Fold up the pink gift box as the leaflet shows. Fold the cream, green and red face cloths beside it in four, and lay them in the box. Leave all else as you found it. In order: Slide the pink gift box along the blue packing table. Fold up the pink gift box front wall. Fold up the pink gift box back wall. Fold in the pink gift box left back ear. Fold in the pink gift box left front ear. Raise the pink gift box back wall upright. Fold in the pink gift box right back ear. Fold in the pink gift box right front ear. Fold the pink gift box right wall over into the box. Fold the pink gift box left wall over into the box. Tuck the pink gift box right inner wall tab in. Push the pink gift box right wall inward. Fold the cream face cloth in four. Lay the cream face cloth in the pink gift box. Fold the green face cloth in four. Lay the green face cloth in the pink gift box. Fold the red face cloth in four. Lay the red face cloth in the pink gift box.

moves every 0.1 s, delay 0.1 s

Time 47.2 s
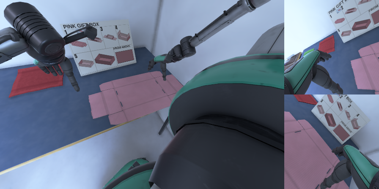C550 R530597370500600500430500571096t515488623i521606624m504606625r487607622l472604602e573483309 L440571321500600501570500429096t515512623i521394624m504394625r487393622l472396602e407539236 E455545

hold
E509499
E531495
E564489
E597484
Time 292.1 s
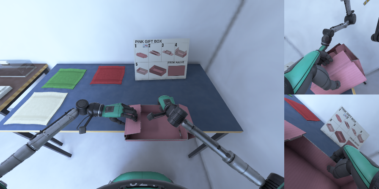C548 R527630341499595531488469594000t515537623i522551624m504550624r487549622l473552609e591596242 L483625314554584501416554500067t515494625i521413625m504412625r487413622l473410609e397586245 E500544

hold
Lm501501501
hold
L500502500t500498500i500504501m500503501r500503500l500502500
L500505500500500503500t500496500i500506501m500505501r500505500l500504500
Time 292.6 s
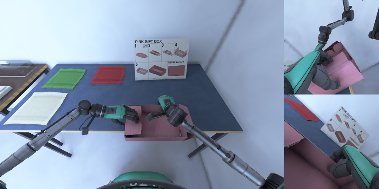C548 R527630341499595531488469594000t515537623i522551624m504550624r487549622l473552609e591596242 L484626314552586501414552500067t515494625i521413625m504411625r487413622l473410609e397586245 E500544

L500508499500500506500t500496500i500501500m500501500r500505500
L500510499499500508500t500496500i500499500r500505500l499500499
L499511499499501508500t500496500m500499500r500505500l499497498
L499512498499501509500t500496500r501500500l499497498
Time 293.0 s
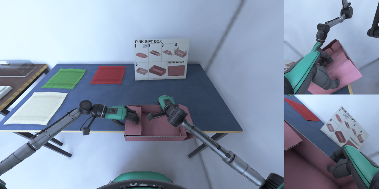C548 R527630341499595531488469594000t515537623i522551624m504550624r487549622l473552609e591596242 L484629313545589501411545499062t515489625i521413626m504412625r487418621l474418611e396585247 E500544

L500512498499500510500t500496500i500499500r501500500l499492498
L499515497499500511500t500496500
L499517497499501510500t500496500m500501500r500501501
L498520497498501511500t500496500i500501500m500501501r500501501
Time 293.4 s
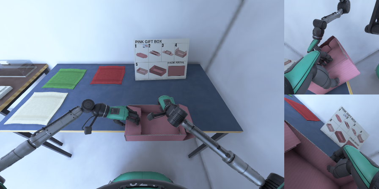C548 R527631341499595531488469594000t515537623i522551624m504550624r487549622l472553609e591596243 L484629314536593503407536500061t515485625i521410625m504408625r487414621l473411609e396584249 E500544

L498522496497500512500m500501501r500501501
L498524496497500513500t500497500r500501501
Ri499491497m501494498r501495498 L497525496497501514500m501501501r500501501
L496527496496501515500t499498500r500501501
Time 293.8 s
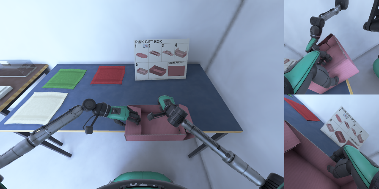C548 R527631341499595531488469594000t515537623i522552625m504550624r487549622l472553609e591596243 L483630314531595504405531500061t516481625i521406624m503404624r487410621l473410609e395583250 E500544

L496529496496501515500t499498500i500505502m501502502r501501501
R500501502 L500501502500500500500t500511500i501512502m501513502r501508501l500502500
Li501516502m500517501r501510501
R501501501500500500500 Li501516501m500517500r500508500l500502500
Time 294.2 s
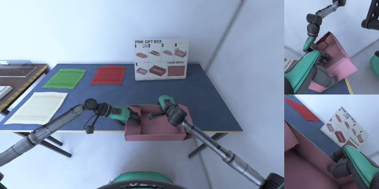C548 R526630341499595531488469594000t515537624i522551625m505550625r487549622l473552609e591596243 L482630313528596504404528500062t515481625i520405625m504403625r487409622l473411609e394582250 E500544

Li500509500m500505500r500501500
Ri498492496
Rl499500500
L500500500499500500500t500499500i500503500r500503500l500503500
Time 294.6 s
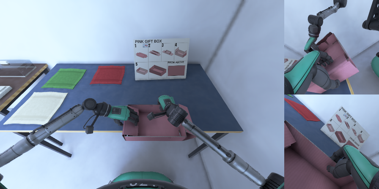C548 R527630341499595531488469594000t516537624i521551625m505549625r487548622l473552608e591595243 L483630314527596504404527500059t515491625i521417626m504416626r488415622l473412609e395582250 E500544

L502498500497500496500t500496500i500501500r500505500l500505500
Rm500495497l501499500 L503496499496501493500i500499500r500505500l500505500
L503499498497501494500t500496500i500499500r500505500l500505500
L502504498499500498500t500498500i500502500m500501500
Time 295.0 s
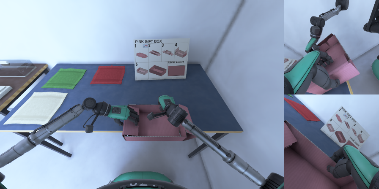C548 R527630341499595531488469594000t515537624i520551624m505549624r487548622l472552609e592595242 L484629313534594500406534499058t515489625i521417626m504416626r488420622l473418609e396584250 E500544

L501507498500500501500t501493499i500505499m500503499
L500508498500500502500
L499508499500500503500t501493500i500504500m500503500l500501500
L498508499500500505500t501493500i500504500m500503500r500502499l500502500
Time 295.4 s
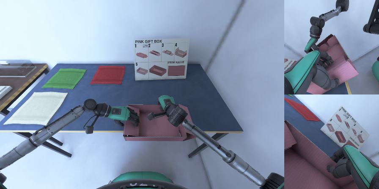C548 R527630341499595531488469594000t515537624i520551624m505550624r487548622l473552609e592596243 L484631313533595500405533499052t515486624i521420625m504418625r488422622l473421609e396584250 E500544

L499507499500500506500i500504500m500503500l500502500
L499506498500500506500t501495500i500505500m500504500r500503500l500503500
L499504498500500504500t500495500i500505500m500504500l500503500
Lr500502500l500503500
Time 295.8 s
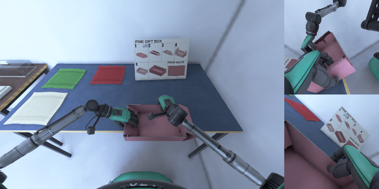C548 R527630341499595531488469594000t516537624i520551624m505549624r487548622l473552609e592595242 L483634312525597500403525499044t515481624i521423625m504422625r488424621l473424609e396583251 E500544

L500501500t500495499i500505500m500503500r500503500l500503500
Lt501495499m500504500r500501500l500503500
Lt501494499i500506499
Lt501496499i500504499r500501500l500502500
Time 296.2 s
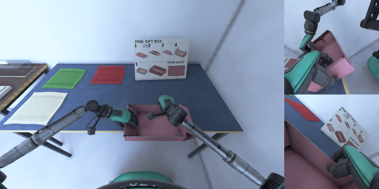C548 R527630341499595531488469594000t515537624i520551624m505549624r487548622l473552609e592595242 L483634312524597500403524499040t515479624i521425625m504424625r487426622l473427609e396583251 E500544

Lt500497500i500503500
Lt500498500i500501500
L500502500500500502500t501490499i500506500m500504499r500501500
L499505500500500505500t501486498i500508499r500502500
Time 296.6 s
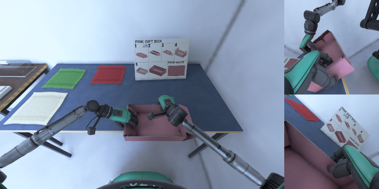C548 R527630341499595531488469594000t515537624i520551624m505549624r487548622l473552609e592595242 L483634312524597500403524499039t515480624i521426625m504425625r487426622l473429609e396583251 E500544

L499506500500500506500t501485497i500509498m500506498l500501500
Rm500494496r501495498 L499507500499500505500t501485497i500509498m500506499r500502500l500503500
L500507500499500505500t501487497i500509498m500506499r500502500
L500506500500500505500t501487497i500509498m500505499r500502500l500503500
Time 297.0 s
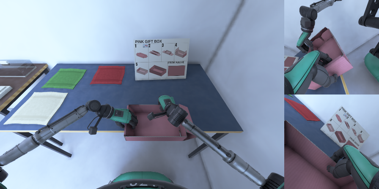C548 R527630341499595531488469594000t515537624i520551624m505549624r487548622l472552609e592595243 L482636312517599500401517499026t515472623i521431625m504430624r488428622l473430609e396583252 E500544

L500505499500501504500t501487497i500508499m500504500r500502500l500502500
L499505499500501504500t501487496m500504499r500503499l500502500
L498506500500500505500t501485496i499509498m500505499l500502500
L498507500500500505500t502485495i499511497m500506498r500502500l500502500
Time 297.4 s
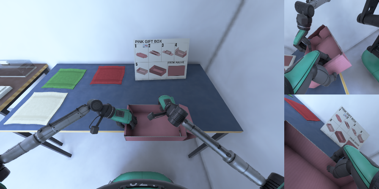C548 R527630341499595531488469594000t515537624i520551624m505550624r487548622l472552609e591595243 L481637312510599500401510499019t516468623i521434625m504433624r488432621l473433609e397583254 E500544

L497508500499500505500t502484495i499512497
L496508500499500504500t502483494i500513496m501507498r500502500
L495508500500500503500
L494508499t502481493i500514496r500503499
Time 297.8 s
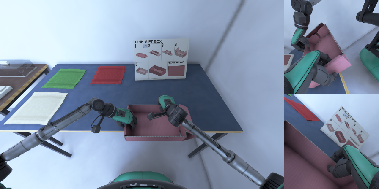C548 R527630341499595531488469594000t515537624i520551624m505550624r487548622l472552609e591596243 L481637312506600500400506500019t516468623i521434625m504433624r488433621l473435609e397583255 E500544

hold
L495508499499500502500t502480493i499515496m500508498
Lt502479492i499516495
hold
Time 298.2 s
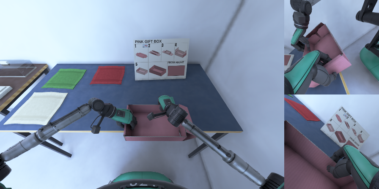C548 R527630341499595531488469594000t515537624i520551624m505550624r487548622l473552609e591596243 L480637312505600500400505500018t516467623i521434624m504433624r487433621l473435609e397582255 E500544

hold
hold
L496504500t502478491i499517495m500509497r501504499
L497500500t502476490m500510497
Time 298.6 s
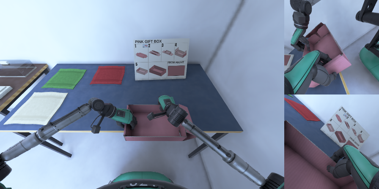C548 R527630341499595531488469594000t515537624i520551624m505550624r487548622l473552609e591596243 L480637312505600500400505500018t515467622i521434624m504433624r487433621l473435609e397582255 E500544

Rt500514495i500493497r501494497l500499500 L497500500i499518494
L498499500t503474489i499518494m501510497l500502500
L498499499r500503499l500503500
hold
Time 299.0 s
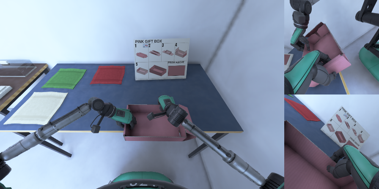C548 R527630341499595531488469594000t515536624i521551624m505549624r487547622l472552609e592595242 L480636312504600499400504500012t515464622i520438624m504437623r488436620l473436609e397582255 E500544

L499500500
Lt503476490i500515495m500508498r500500501l500502500
hold
L501500500m500507498r500501500l500502500
